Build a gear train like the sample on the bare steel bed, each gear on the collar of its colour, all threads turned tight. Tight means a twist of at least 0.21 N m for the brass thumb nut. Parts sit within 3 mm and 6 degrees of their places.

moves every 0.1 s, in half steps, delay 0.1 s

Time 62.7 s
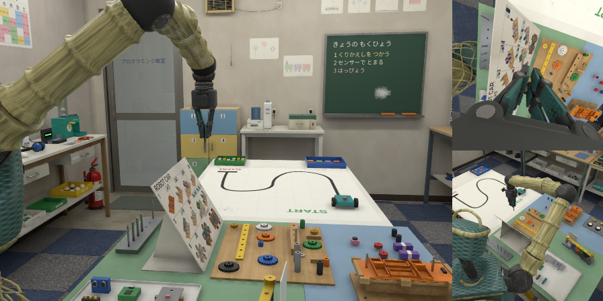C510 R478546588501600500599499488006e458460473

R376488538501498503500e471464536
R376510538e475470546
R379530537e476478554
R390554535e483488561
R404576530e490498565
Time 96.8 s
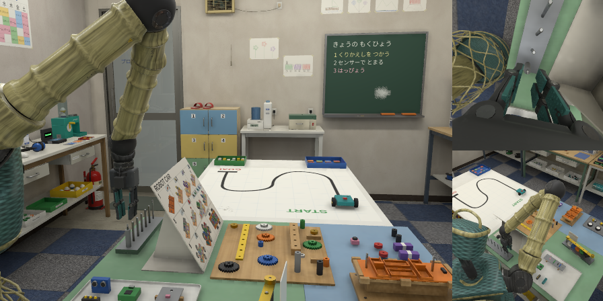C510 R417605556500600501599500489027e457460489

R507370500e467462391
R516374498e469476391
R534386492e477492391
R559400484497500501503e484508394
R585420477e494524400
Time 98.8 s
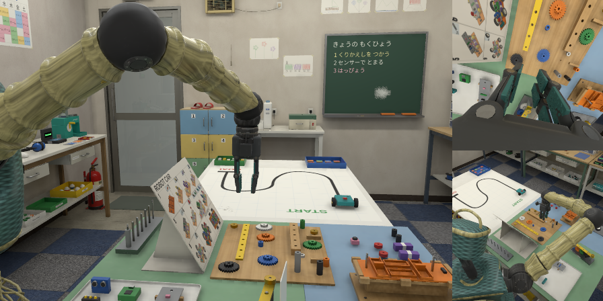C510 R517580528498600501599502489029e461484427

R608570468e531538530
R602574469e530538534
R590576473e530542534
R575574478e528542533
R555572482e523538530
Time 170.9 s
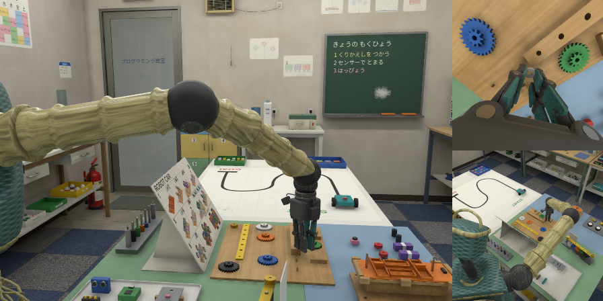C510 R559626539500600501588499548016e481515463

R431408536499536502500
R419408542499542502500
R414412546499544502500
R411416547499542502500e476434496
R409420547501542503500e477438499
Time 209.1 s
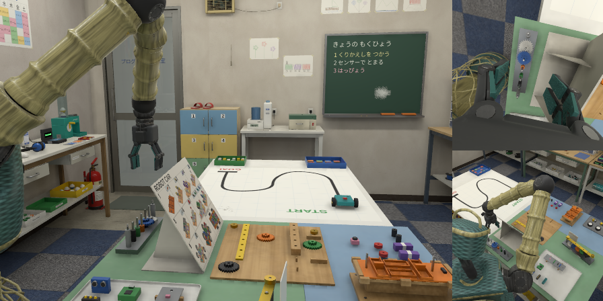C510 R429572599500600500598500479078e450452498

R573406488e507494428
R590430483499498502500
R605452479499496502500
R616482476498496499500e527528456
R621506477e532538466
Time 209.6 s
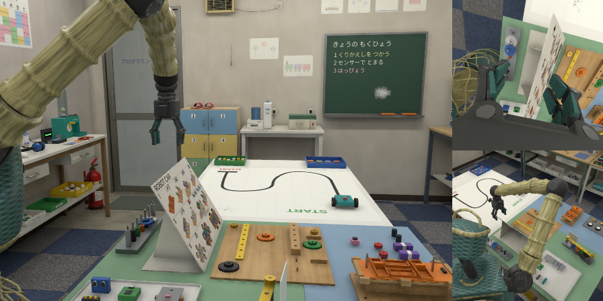C510 R453555594500600500598501482078e454455481

R621528477498496499500e535544476
R621544477e535546483
R616556476499496497500e535548490
R610564479e535552494
R605570479501498498500
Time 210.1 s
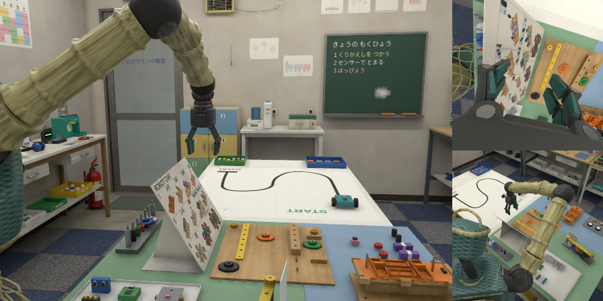C510 R485567588500600500599500485078e464468477

R601576478501496498500
R598582479
R594586481499498497500e532560514
R590590483499498497500e531564515
R588594484e529564517
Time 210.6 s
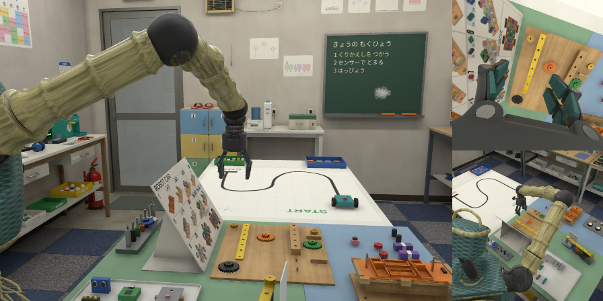C510 R508586583499600500599501488078e471480478

R583596483499498497500e527564520
R576596483e524566521
R564594487
R553590489
R537580491
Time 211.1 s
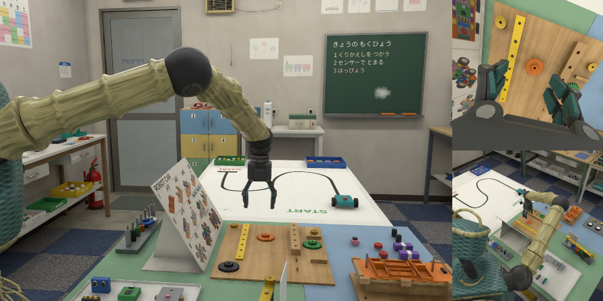C510 R530613579499600500599501489078e479500485

R523572494501500498500
R511560498e509538511
R503550499e507530507
R500534500e504520505
R499520502
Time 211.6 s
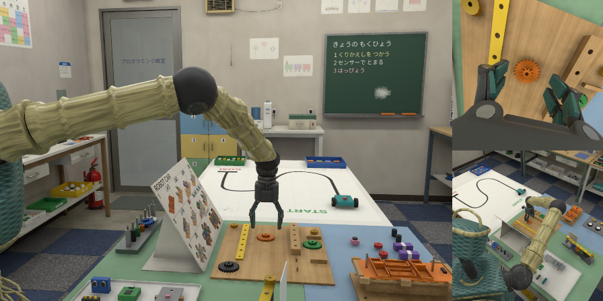C510 R533628578500600500599500489078e481510489

R499508502
R498502499
hold
hold
hold
R497510498
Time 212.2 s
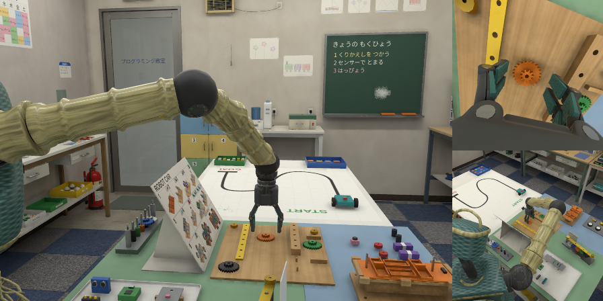C510 R533630578500600500599500489078e481510489

R495520497
R497526498
R498524499
R498522499
R500514500
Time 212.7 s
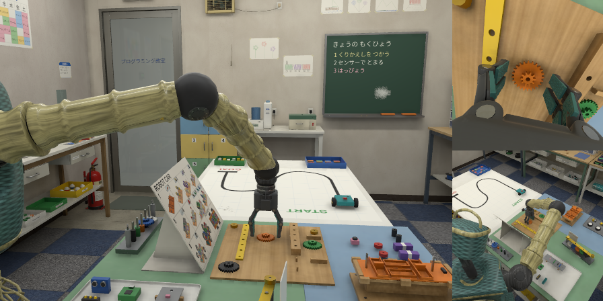C510 R533635577500600500599500489078e481513490

R500506500
hold
R497500501500500500460
R499498502500500500460
R499498502500500500460
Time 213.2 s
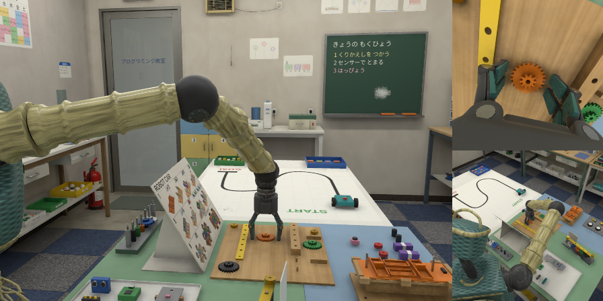C510 R533637577500600500599500489078e481514490

R499498502500500500460
R498500499500500500490
R498500499500500500490
R500498500500500500490
hold
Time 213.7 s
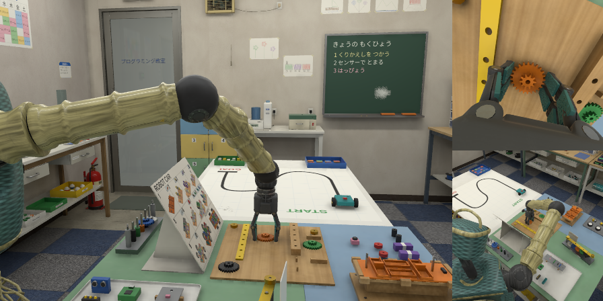C510 R533637577500600500599500489061e481514490

hold
R497500501
hold
hold
hold
R497470501
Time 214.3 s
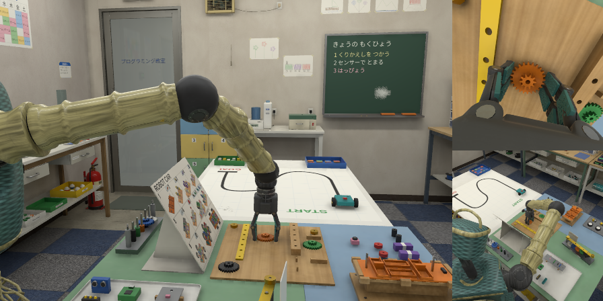C510 R533637577500600500599500489061e481514490

R494438501e495466482
R476404503e490444472
R456390505e484430466
R442386507e481426468
R432388508e478428468
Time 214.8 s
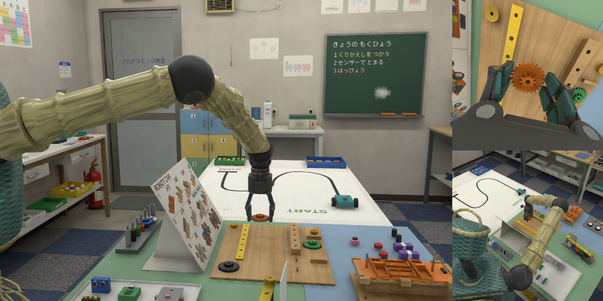C510 R525613578501600501599500489061e478498483

R424392510e474428471
R418396511e473430472
R412400509e471434476
R410404510499498502500e469436477
R404410511e470442480
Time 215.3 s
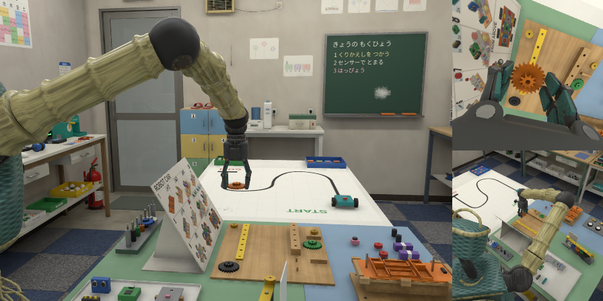C510 R505588580501600501599499489061e472483476

R400412513e469444485
R397418514e469446489
R393422513499498502500e467448492
R389428512e466448497
R384436512e466452501
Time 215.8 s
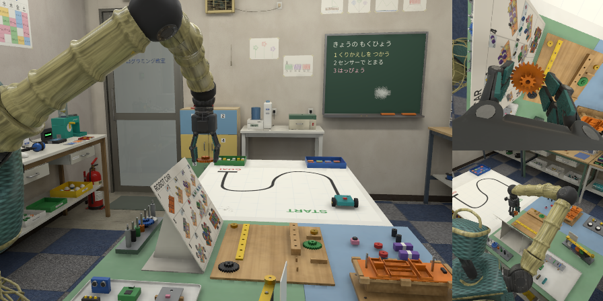C510 R475564583501600500600499490061e461464471

R380448514499498502500e467454509
R375464515e467458517
R376486516e471464526
R380512514e476472537
R391542512e485482548
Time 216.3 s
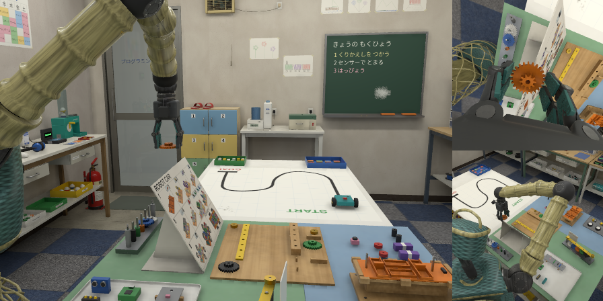C510 R442557587501600500600499491061e452453477

R404568511e495492559
R425592508501498503500e502506566
R443604506e506516571
R459606504e510524572
R472600503e510526569
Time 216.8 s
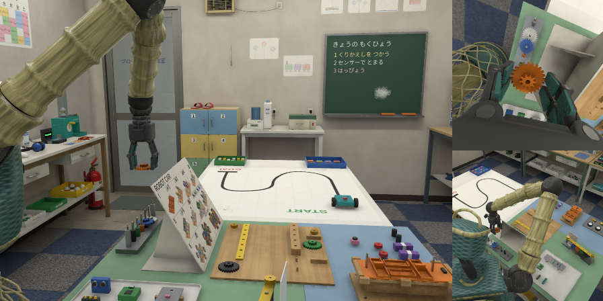C510 R424581589500600500600500492061e452454495

R483594501e510528562
R487586501e509530559
R493576500e509528552
R494568501e507526548
R497558501e505524539
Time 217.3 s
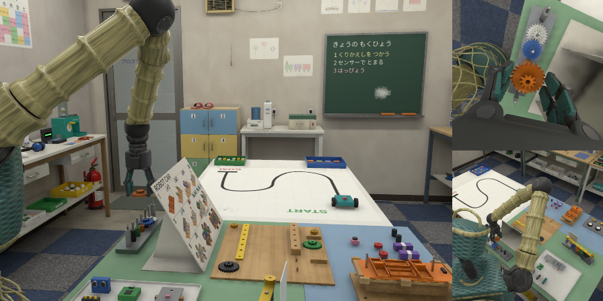C510 R421603589500600500600500492061e455462510

R498550499e504522534
R500540500e504518527
R500532500e502516523
R500522500e502512516
R498514499
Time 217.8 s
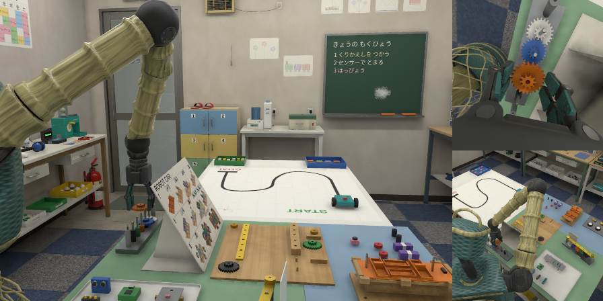C510 R421614589500600500600500492061e456466517

R498508499
hold
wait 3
R499502502
R499506502
R500510500
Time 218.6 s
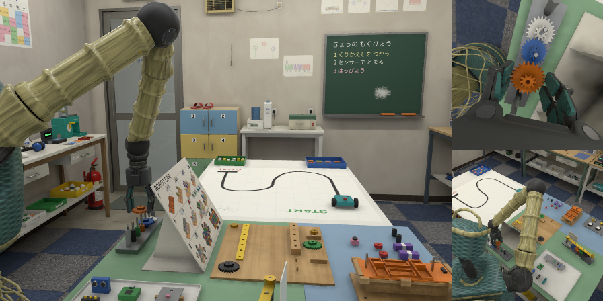C510 R421615589500600500600500492061e456467518

R500512500
R500512500
R500510500
R500510500
R500510500
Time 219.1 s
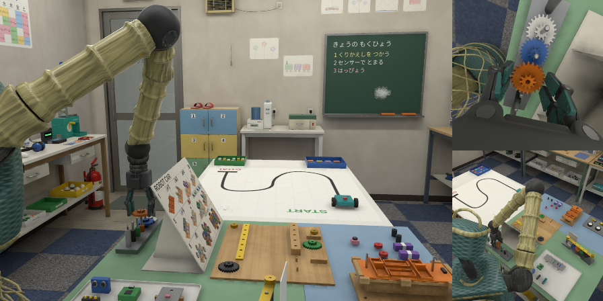C510 R421618589500600500600500492061e456468520

R499510502
R499512502
R498512499
R498512499e505510503
R500510500
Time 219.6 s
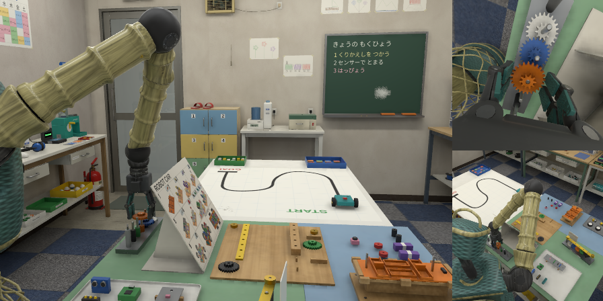C510 R421621589500600500600500492061e456470522

R500510500
R500510500
R498512499
R500512500
R500510500
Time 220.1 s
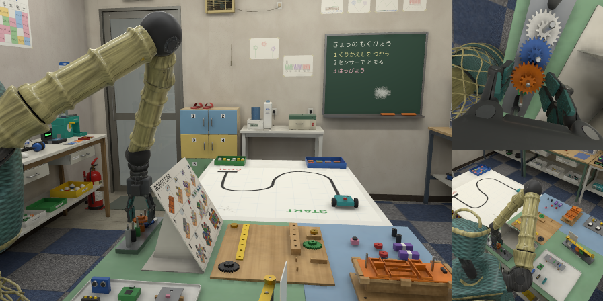C510 R421624589500600500600500492061e456472524

R500510500
R498512499
R497512501
R499510502
R500508500
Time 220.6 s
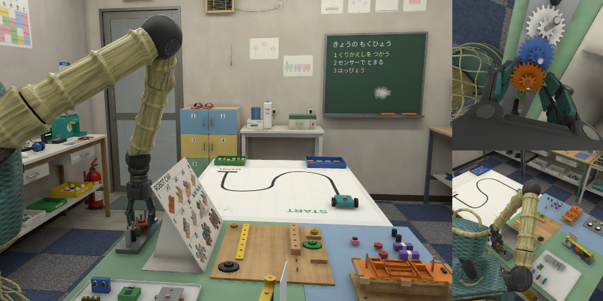C510 R421628589500600500600500492061e456474527

hold
hold
R500500500
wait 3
R500500500500500500513
hold
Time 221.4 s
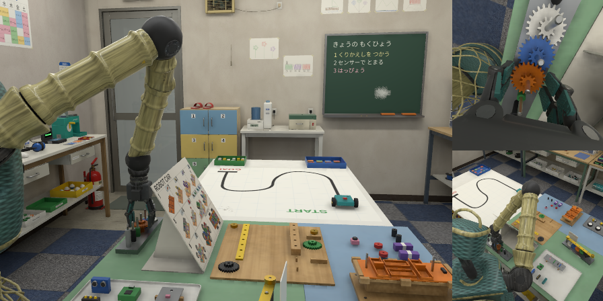C510 R421628589500600500600500492061e456474527

hold
hold
hold
hold
R500472500
R500440500
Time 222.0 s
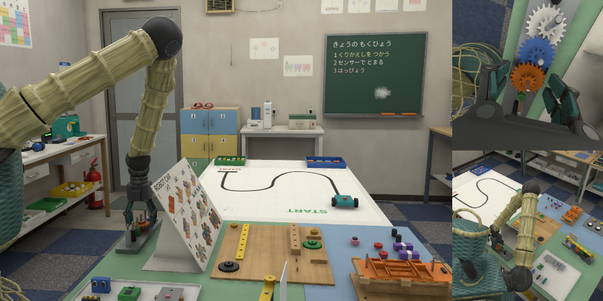C510 R421627589500600500600500492074e456473526

R500406500e495452439
R499386502e493446423
R499376502e489446416
R500372500e486450416
R503370499e486454416
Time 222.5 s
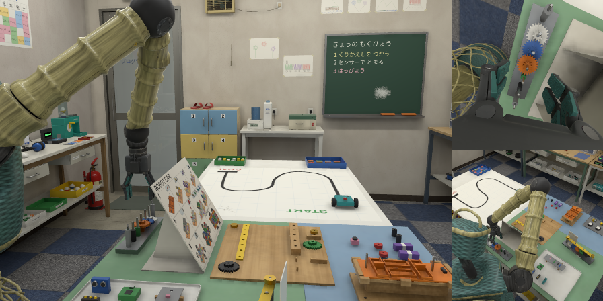C510 R421600589500600501600500492074e454461510

R510372499497498501500e488462417
R529380496497494501500e493476416
R548388493500492500496e500486413
R571404487500488500500e510502416
R591422482499484502500e518516423
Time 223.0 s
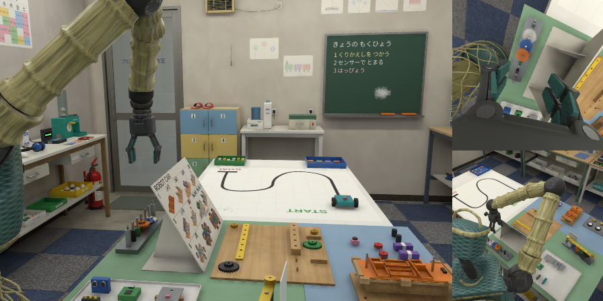C510 R431565587500600501600500498070e452452482

R610448479497480501500e526530431
R623470478498478499500e529540442
R626490476498474499500e532546452
R628504474498472499500e534548460
R626518476498470499500e533550469
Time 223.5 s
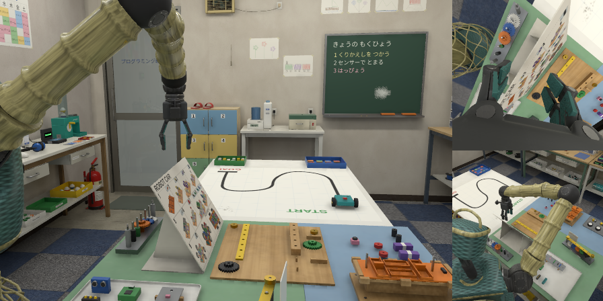C510 R463557581499600500598501521070e460463466

R628526477499470497500e531552475
R626534476499468497500e531554482
R622538475501468498500e529552488
R621544477501468498500e529552493
R621548477499468497500e527552499
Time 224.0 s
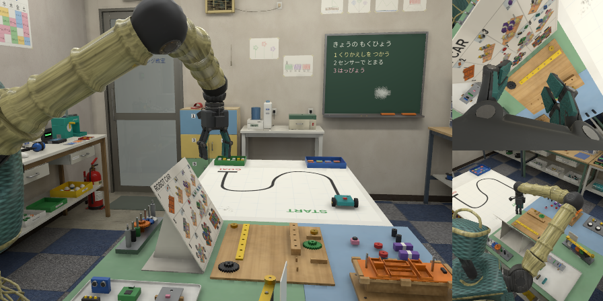C510 R493564575499600500589501546070e467474462

R619554476499468497500e526552505
R616556476499470497500e525552509
R615560478499472497500e526554515
R614562477499472497500
R611566478499476497500
